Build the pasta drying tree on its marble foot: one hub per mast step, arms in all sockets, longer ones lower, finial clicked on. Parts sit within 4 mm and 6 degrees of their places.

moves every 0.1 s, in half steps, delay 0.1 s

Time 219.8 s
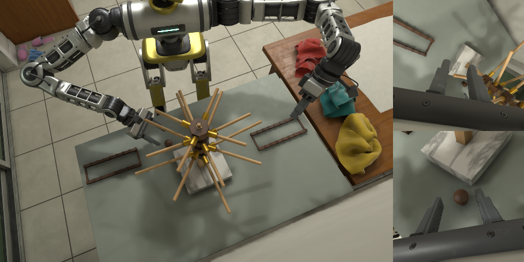C566 R457737348572564473465500406053e351685388 L568682342465586463439449440030e595660429

R523552491
R523550491
R517536492
R512524496
R506512499
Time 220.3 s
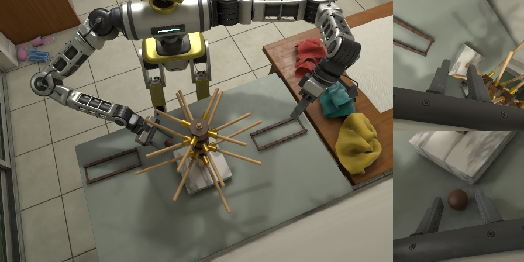C566 R462749346572564473465500406053e357692383 L568682342465586463439449440030e595660429

hold
R500500500
R500500500499500502460
R500500500499498502460
R502500501500498500464
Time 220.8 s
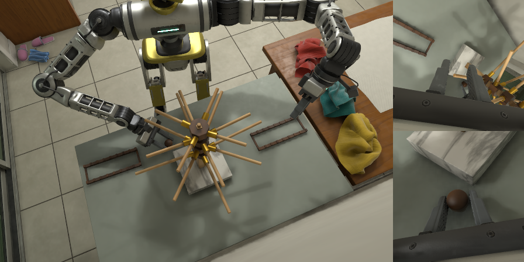C566 R463750345572564473465499406032e358694383 L568682342465586463439449440030e595660429

hold
hold
hold
R500482500
R498464499
R495458492
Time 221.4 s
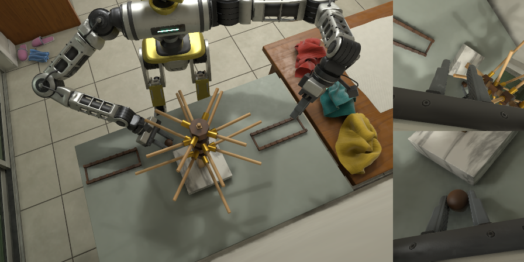C566 R463748346572564473466499406032e358693383 L568682342465586463439449440030e595660429

R490462482496500502500
R476470456491498504500
R459478429486496508500
R451480410482494510500e494458491
R447478400479492511500
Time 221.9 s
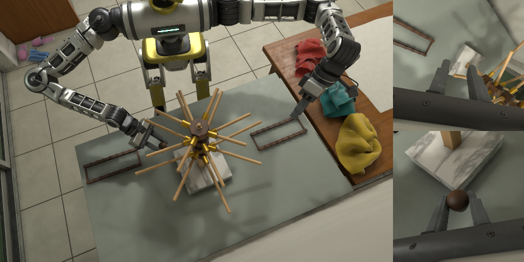C566 R457739336570565470467492406032e355685382 L568682342465586463439449440030e595660429

R447472393476490511500
R450466393476488511500
R455456396478488512500
R461448400479488511500
R472434406479484511500
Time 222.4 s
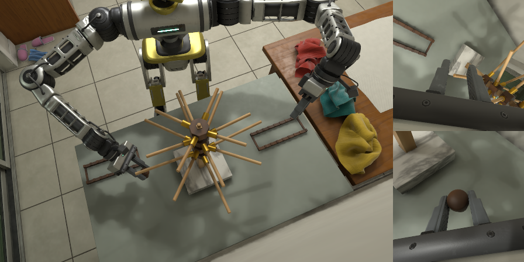C566 R444730307567565463478470407032e357680378 L568682342465586463439449440030e595660430

R482420416481484512500
R498406432486484510500
R513396449491482511500
R531392470496480510500
R542392489503482507500
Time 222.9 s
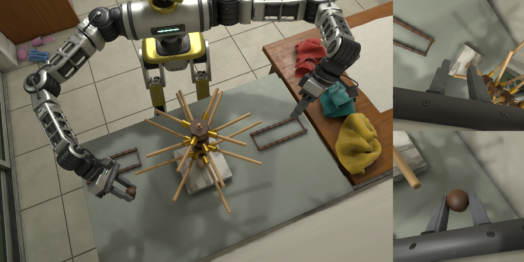C566 R441707286567566465497455411032e368674368 L568682342465586463439449440030e595660430

R553396510507484504500e549442472
R559400523510484504500
R566406534513484501500
R572412543516484501500
R574416551517484499500
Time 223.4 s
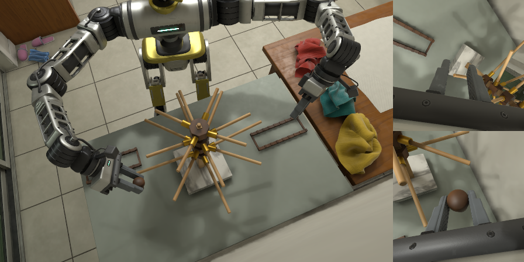C566 R456679290569570481513462408032e382659360 L568682342465586463438449440030e595659430

R577422558520484498500
R578428563523486498500
R581434567523486498500
R580440572524486496500
R581446575524486496500
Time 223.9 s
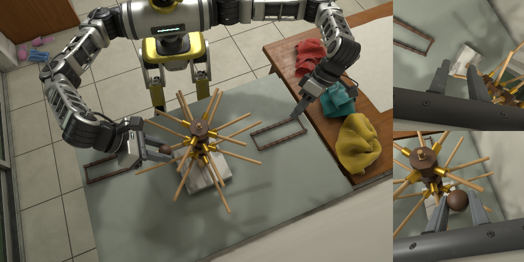C566 R475659304570571502525478406032e400648357 L568682342465586463439449440030e595659430

R574458570524488496500
R565474562522490495500
R546492543515492495500
R526510526508494498500
R510524511506498499500
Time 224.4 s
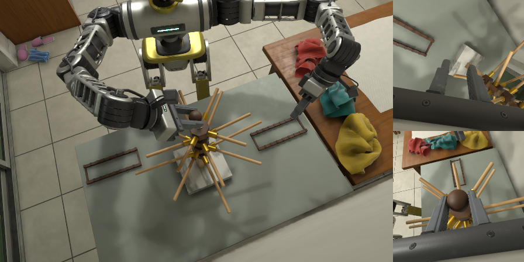C566 R495648324571565526536498407032e413644357 L568682342465586463439449440030e595659430

R503528502
R500518500
R500508500
hold
hold
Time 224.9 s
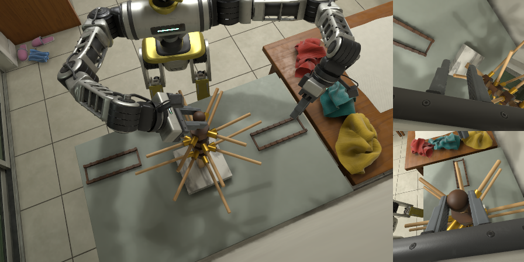C566 R497653325571564529537500407032e411648356 L568682342465586463439449440030e595659430

hold
R497502498498500499500
R496506495496500500500
R498508496496500500500
R501510498
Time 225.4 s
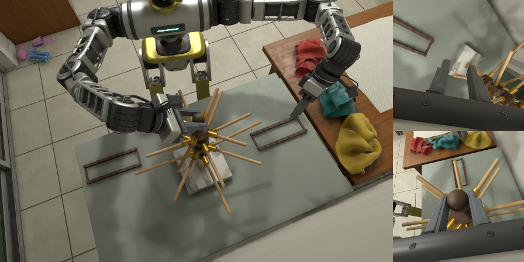C566 R496654325571564528537498407032e411648356 L568682342465586463439449440030e595659430

R500512500
R498512499
R498510499
R500510500
R500510500
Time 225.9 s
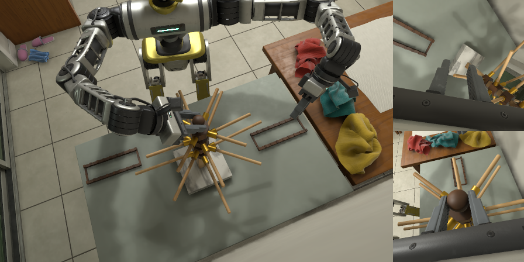C566 R496657325571565527537497407032e409650356 L568682342465586463439449440030e595659430

R500510500
R500510500e494500501
R500512500e494500501
R501516498
R501520498
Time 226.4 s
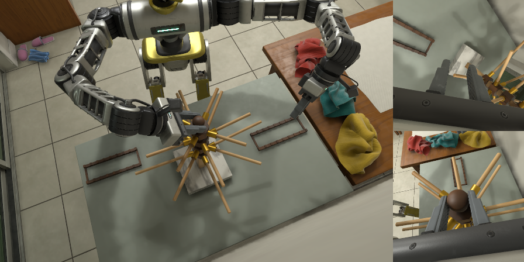C566 R496658325572564527537497407032e408651356 L568682342465586463439449440030e595659430

R501524498
R499526497
R499522497
R501518498
R501514498
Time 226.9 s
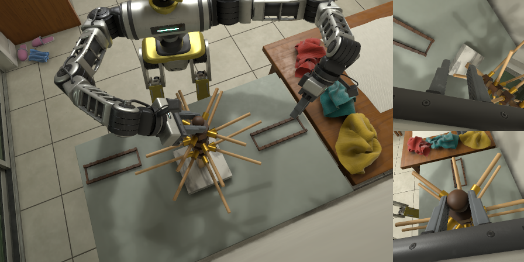C566 R496658325573563527537497407032e407651355 L568682342465586463439449440030e595659430

R501510498
R501506498
R501500498
R501498498
R501494498
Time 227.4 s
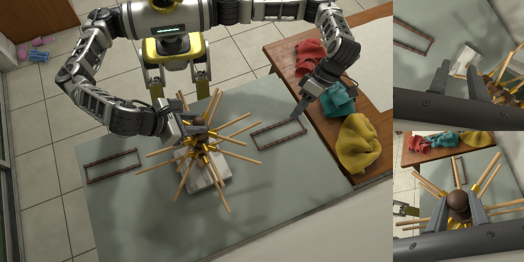C566 R496658325572564527537498407032e408651356 L568682342465586463439449440030e595659430

R500494500
hold
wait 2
R500500500500500500500
hold
hold
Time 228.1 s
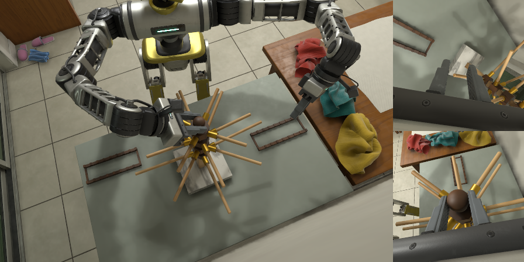C566 R497658325571565527537498407032e409650356 L568682342465586463439449440030e595659430

hold
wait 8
R500500500500500500520
hold
hold
hold
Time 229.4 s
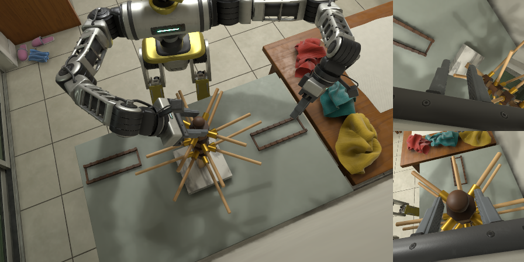C566 R496658325571565527537498407052e409650356 L568682342465586463439449440030e595659430

R500498500
R489484498 L511500502
R478468493499500497500 L523500505
R469456490 L528500508
R464452489500500500500 L525500509
R455456504 L516500505
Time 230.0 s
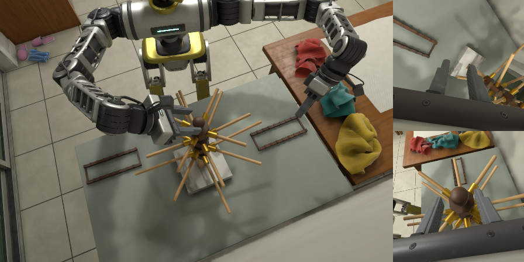C566 R491651323572564527537497407052e408647356 L573682343465586463439449440030e595660431

R442466525
R425480547
R417490568
R417502580
R420508586
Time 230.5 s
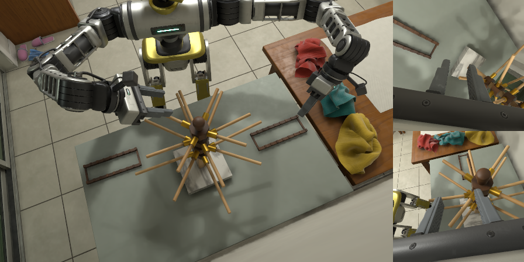C566 R472644334572564526537497407052e390647360 L574682343465586463439449440030e595660431

R421512587e398520549
R420514589
R422516590
R423516589
R429516583
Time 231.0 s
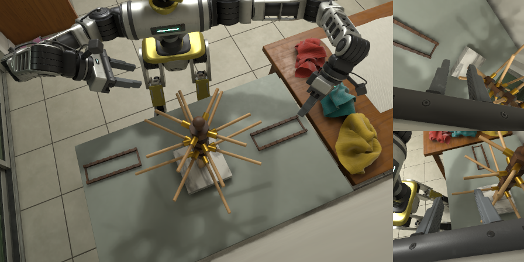C566 R453647356572564526537497407052e363653373 L574682343465586463439449440030e595660431

R436516575
R451512559
R468508539
R486504519
hold
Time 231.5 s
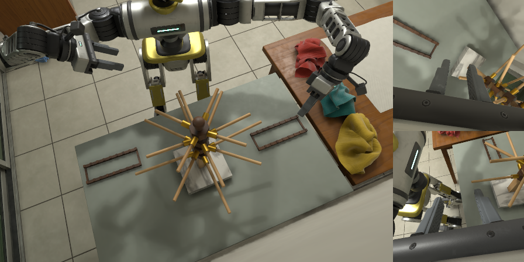C566 R437651374572564526537497407052e348659389 L574682343465586463439449440030e595660431

R500500500
hold
hold
hold
hold
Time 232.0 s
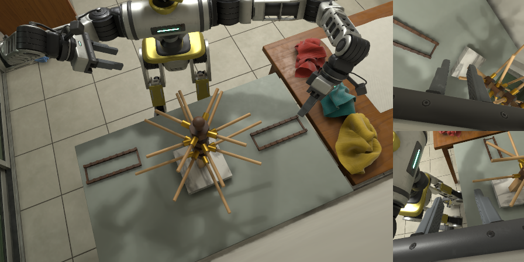C566 R437651375572564527537497407052e348659390 L574682343465586463439449440030e595660431

hold
hold
hold
hold
hold
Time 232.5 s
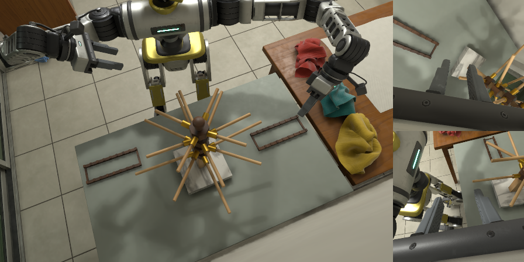C566 R437651375572564527537498407052e348659390 L574682343465586463439449440030e595660431

done
